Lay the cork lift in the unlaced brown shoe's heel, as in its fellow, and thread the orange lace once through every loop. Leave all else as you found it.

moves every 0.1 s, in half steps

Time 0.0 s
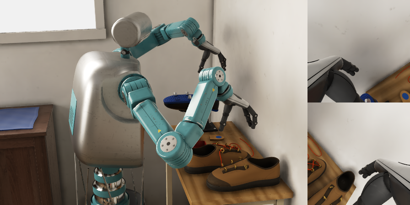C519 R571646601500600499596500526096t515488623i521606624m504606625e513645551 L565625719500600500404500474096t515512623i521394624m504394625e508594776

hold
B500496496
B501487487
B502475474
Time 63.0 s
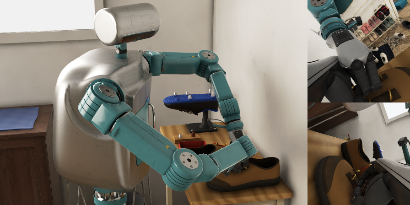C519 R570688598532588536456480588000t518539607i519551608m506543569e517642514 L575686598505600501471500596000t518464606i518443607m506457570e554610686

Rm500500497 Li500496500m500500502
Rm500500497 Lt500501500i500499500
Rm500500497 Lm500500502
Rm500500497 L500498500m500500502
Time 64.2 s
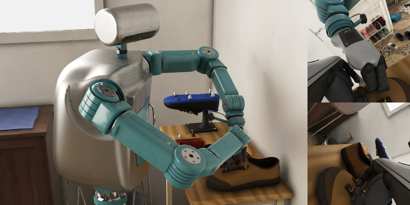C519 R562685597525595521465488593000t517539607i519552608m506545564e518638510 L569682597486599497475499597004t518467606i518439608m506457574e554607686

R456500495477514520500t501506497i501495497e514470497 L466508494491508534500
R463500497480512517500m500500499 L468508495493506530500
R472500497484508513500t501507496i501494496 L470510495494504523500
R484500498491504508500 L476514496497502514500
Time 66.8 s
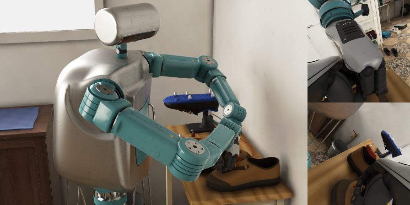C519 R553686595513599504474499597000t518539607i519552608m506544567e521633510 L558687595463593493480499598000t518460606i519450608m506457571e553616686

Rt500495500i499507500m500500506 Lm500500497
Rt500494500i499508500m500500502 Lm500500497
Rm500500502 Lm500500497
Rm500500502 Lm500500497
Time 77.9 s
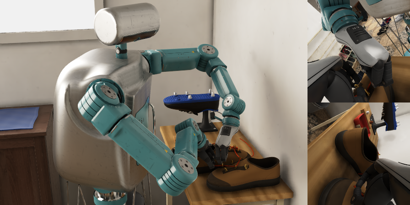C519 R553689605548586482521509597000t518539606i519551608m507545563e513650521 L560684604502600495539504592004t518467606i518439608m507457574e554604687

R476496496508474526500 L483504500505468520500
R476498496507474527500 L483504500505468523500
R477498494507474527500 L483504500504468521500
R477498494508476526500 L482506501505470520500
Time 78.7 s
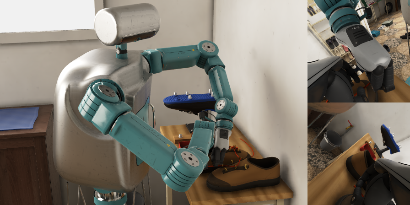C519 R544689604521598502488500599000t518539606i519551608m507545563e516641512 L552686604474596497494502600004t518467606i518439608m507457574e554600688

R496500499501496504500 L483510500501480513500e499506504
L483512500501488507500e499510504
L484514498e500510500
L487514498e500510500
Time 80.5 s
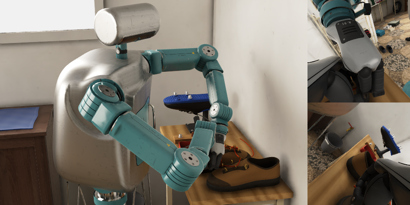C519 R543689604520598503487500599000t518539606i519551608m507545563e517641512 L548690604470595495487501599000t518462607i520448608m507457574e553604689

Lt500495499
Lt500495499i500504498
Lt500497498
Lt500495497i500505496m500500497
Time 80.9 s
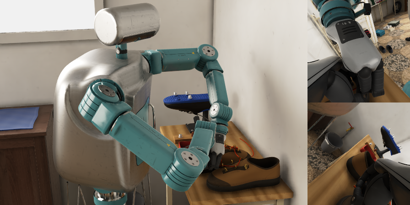C519 R543689604520598503487500599000t518539606i519551608m507545563e517641512 L547690604470595495487501599000t518461607i519449609m507457574e553604689

Lt500493496i501507495
Lt501493496m500500497
Rt501505497i501495497m500500501 Lm500500497
Rt500501498i500501498m500498503 Lm500500497
Rt500496500i499507500m500499506 Lm500500497
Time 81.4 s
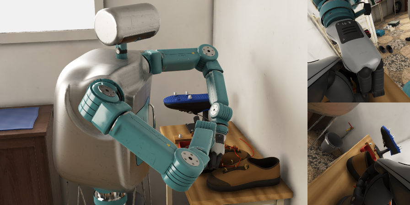C519 R543689604520598503487500599000t518538606i519552607m507543565e517641512 L547690604470595495487501599000t518460607i519449608m507456569e553604689

Rt500495500i499509500m499500510 Lm500500497
Rt500494501i499508501 Lm500500497
Rt500497500 Lm500500497
Rt500499500i500501500m500500502 Lm500500497
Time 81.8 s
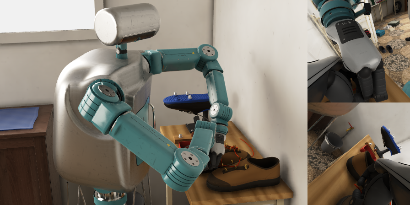C519 R543689604520598503487500599004t518533606i518561608m506544574e517641512 L547690604470595495487501599000t518460607i519449608m507456565e553604689

hold
Lm500499498
R496500499
R492498494
R487496484
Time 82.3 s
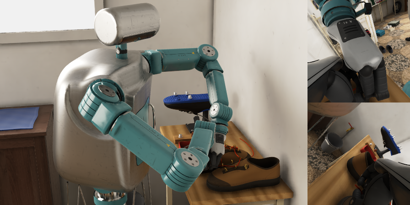C519 R542689604520598503487500599004t518533606i518561608m506543574e516641511 L547690604470595495487501599000t518460607i519449608m507455563e553604689

R489494469 L500496500501500501500
R492492449 L497486500
R496492431 L496468499500500503500
R502490417 L494446497499500504500
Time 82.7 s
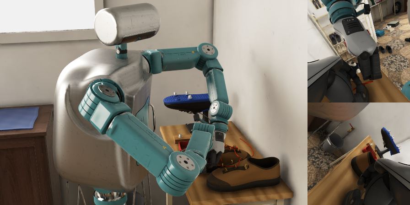C519 R541687594521598503487500599004t518533606i518561608m506543574e512639502 L547687604469595496487500599000t518460607i519449608m507455563e553603689

R506490415 L493424496500500506500e491460517
R506490424 L489406494499500507500e489450517
R505492439 L487396493499500507500e486450517
R505494459 L489394491499502507500e486452514
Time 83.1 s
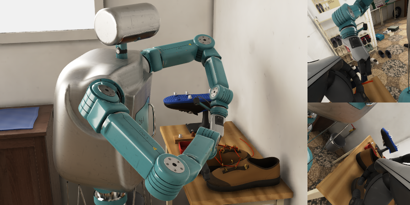C519 R542685578521598503487500599004t518533606i518561608m506543574e505635490 L545668603465593495487500599000t518460607i519449608m507455563e550593693

R503498477 L489394491500500506500
R502500490 L489394491500500506500
L489392489500500506500
L489392489499500507500e486460503
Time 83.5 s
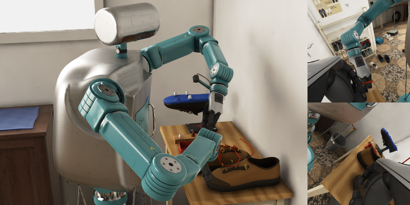C519 R542685575520598503487500599004t518533606i518561608m506543574e503634488 L542646601461592495487500599000t518460607i519449608m507455563e547584696

L489396489e486458500
L490402490500502506500e487462498
L489424491500502503500
L489456491503502497500
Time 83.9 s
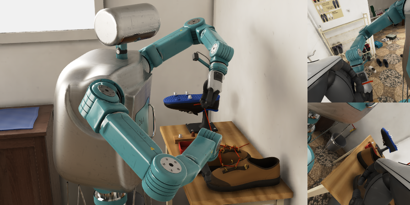C519 R542685575520598503487500599004t518533606i518561608m506543574e503634488 L540626599459591494487500599000t518460607i519449608m507455563e545576695

L489502494504504490500
L489550494506504483500
L489584497506504477500e509494480
L489600497506506475500e512488469
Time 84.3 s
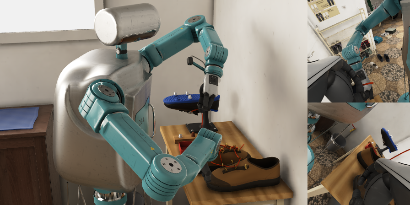C519 R542685575520598503487500599004t518533606i518561608m506543574e503634488 L538634598469595499490497599000t518460607i519449608m507455563e545574692

L489604497506506475500e513478453
L487604498507506476500e517482444
L489600500507506476500e526510449
L494598500507508476500e536548462
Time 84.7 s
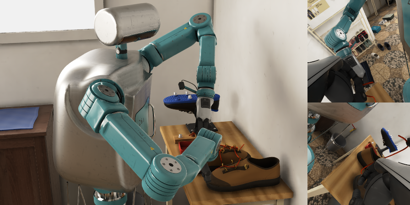C519 R542685575520598503487500599004t518533606i518561608m506543574e503634488 L536656598486599506494493600000t518460607i519449608m507455563e549572682

L511586500507510479500e533558471
R503500500500502500500 L535568502511512483500e526556480
R508496503503508500500 L561548505514514489500e517542489
R517492506506514500500 L585530509517516495500e510524490
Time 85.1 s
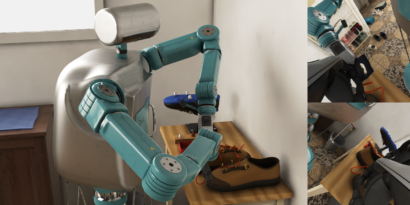C519 R543685575521598503489499599004t518533606i518561608m506543574e503634488 L543671598498599514501486599000t518460607i519449608m507455563e555583677

R525490509508520503500 L599516512518518499500
R535486510511526503500 L606508511520518500500
R539484512513530502500 L605508509518520502500
R542482512513532502500 L602506509520522503500
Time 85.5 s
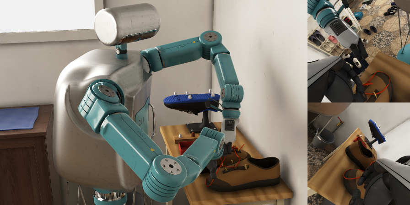C519 R549682577520598506507492599004t518533606i518561608m506543574e504635489 L564673601500596527514473595000t518460607i519449608m507455563e557589673

R544480513513534502500 L598506508521522502500
R544480513516534502500 L590506504523524500500e512524429
R544482513516534502500 L579506495525524500500e508522414
R544482513513534502500 L564508479525524500500e502526400
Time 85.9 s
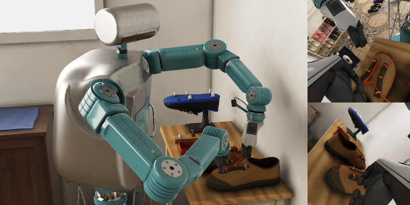C519 R559678580520597512531483594004t518533606i518561608m506543574e504637492 L583674602504591542530459586000t518461607i519449608m507455563e560595660

R544482513513534502500 L547514465521520499500e497532394
R544482513514534500500 L529520455518518499500
R541482510514534500500 L513524453513514499500
R535484510513530502500 L503524460507508499500
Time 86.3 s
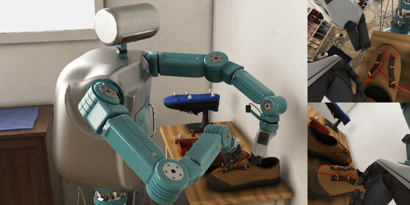C519 R568674583522596516553475581004t518533606i518561608m506543574e506641496 L590678594509585553541449575000t518461607i519449609m507455563e557603639

R528488509508524500500 L500520475504504499500
R520492509506516500500 L500514489
R513494504503508500500 L500508497
hold
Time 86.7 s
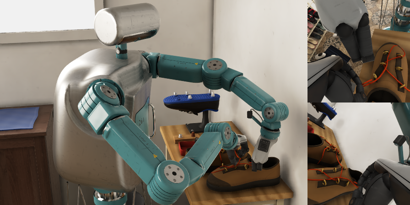C519 R572672585523596518563471572004t518533606i518561608m506543574e506644499 L590681591510584554542447574000t518461607i519449609m507455563e556607633

L500502500
hold
hold
R500502500499500496500 L500504500501498501500
R499504499497500491500 L499508499501494501500
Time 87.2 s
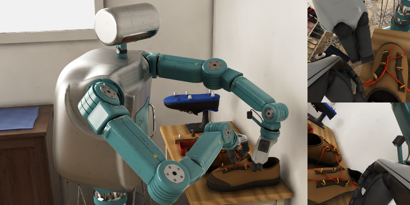C519 R573672585524595517562471572004t518533606i518561608m506543574e506644499 L590682591510583554542447574000t518461607i519449609m507455563e556607633

R499506499496498484500 L496512499501492504500e496522496
R500508500492498477500 L496514501501494504500e497524497
R500512500489498472500 L496512501500496503500e499518501
R500512500488496467500 L499506501e500510503
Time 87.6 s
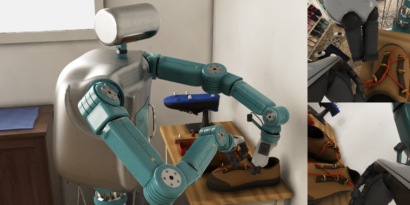C519 R573674584538592512557466575004t518533606i518561608m506543574e503647499 L589684591505583555540448575000t518461607i519449609m507455563e555611632

R499510499489496469500 L499502501
R499510499490496473500
R499508499495498480500
R500506500496500487500
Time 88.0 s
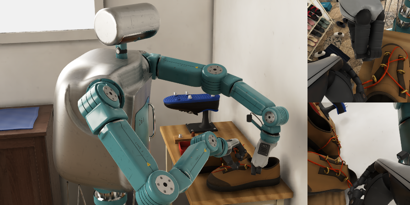C519 R573675584555583508548461579004t518533606i518561608m506543574e498651499 L589684591505583555540448575000t518461607i519449609m507455563e555612633

R501504499499500493500
R500502500
hold
hold
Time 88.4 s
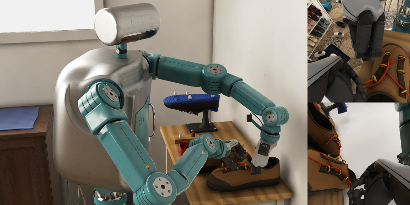C519 R574676584558581507547460579004t518533606i518561608m506543574e497652500 L589684591505583555540448575000t518461607i519449609m507455563e555612633

L499502501501494501500
L499504501503490503500
L497506503503492503500
L496504504e501508513
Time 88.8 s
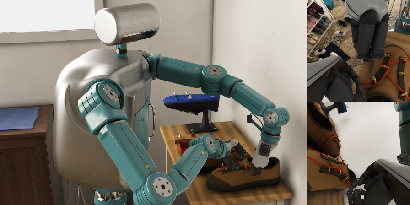C519 R574676584557582507547460579004t518533606i518561608m506543574e497652500 L588685592501583556537447577000t518461607i519449609m507455563e555613632

L493502507
L491502508499500499500
L491502508499500496500
L490502507497500494500
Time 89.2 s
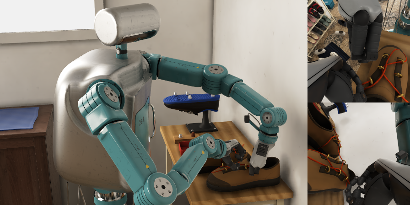C519 R574676584557582507547460579004t518533606i518561608m506543574e497653500 L587686593502583556536447577000t518461607i519449609m507455563e556612637

L490502507497500494500
L491500506497500494500
L491500506496500493500
L491500506496500493500
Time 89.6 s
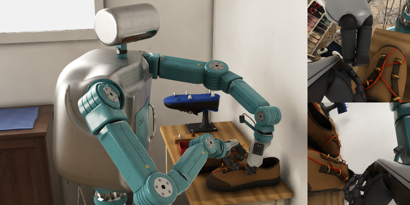C519 R574676584557582507547460579004t518533606i518561608m506543574e497653500 L585686594506584554533447578000t518461607i519449609m507455563e558610643

L493500504
L494500503497500497500
L496500501
hold
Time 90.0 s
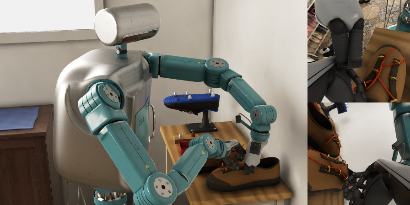C519 R574676584557582507547460579004t518533606i518561608m506543574e497653500 L584686595509585553532448579000t518461607i519449609m507455563e559609647

hold
hold
R506508511499500499500
R511516523497498497500
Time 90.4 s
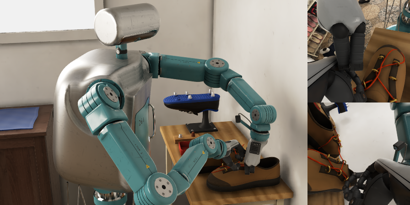C519 R574677585558581507546460579004t518533606i518561608m506543574e498653500 L584686595509585553532448579000t518461607i519449609m507455563e559609647

R514528543497496494500
R515534555497496491500
R514532554497498491500
R511522543497498494500
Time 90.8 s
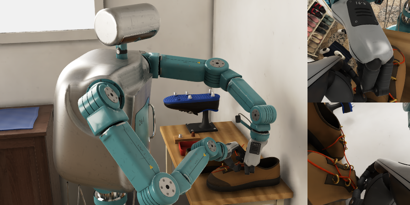C519 R578683595562578507542460581004t518533606i518561608m506543574e500658510 L584686595509585553532448579000t518461607i519449609m507455563e559609647

R511516523499498496500
R513514507
R511510500
R510506499
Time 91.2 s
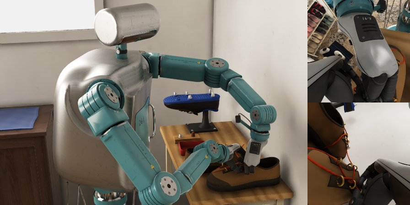C519 R580685597563578507541460582004t518533606i518561608m506543574e501659514 L584686595509585553532448579000t518461607i519449609m507455563e559609647

hold
hold
hold
Rt500505500i500495500
R500502500
